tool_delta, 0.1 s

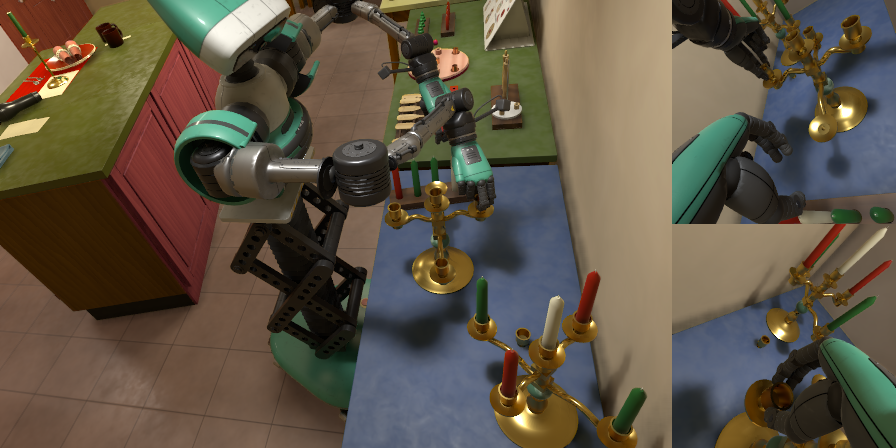R 165 769 782, 0 100 -1, 16 -1 -99, 24, tips 17 27 125, 25 65 126, 6 66 126, -10 43 56, -22 42 51. L 103 748 1028, 0 100 1, -31 -1 95, 42, tips 16 -18 124, 23 -75 125, 6 -75 125, -10 -40 66, -21 -39 60. Base. Camera 1022, -15 70 70, 98 22 0

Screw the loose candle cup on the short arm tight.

R499501501500500487502t500498500i500501500m500501500r500500500l500500500 L500500500500500500500t500500500i500500500m500500500r500500500l500500500
